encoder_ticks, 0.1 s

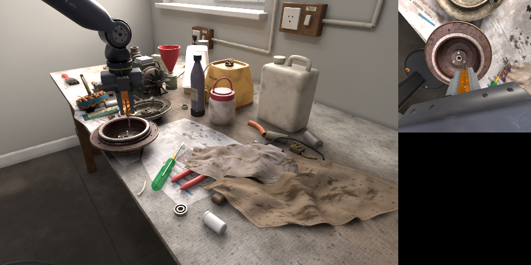R joints -1 56 74 0 50 107, 583 11 134, 0 0 -100, 96 -28 0, 19. Torso joints 570. Base. Camera 348 -702 461, 50 71 -49, 82 -58 0
2036,2680,2895,2049,2614,3270,19,570,0,0,2048

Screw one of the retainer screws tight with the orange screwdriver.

2035,2679,2896,2050,2615,2935,0,570,0,0,2048
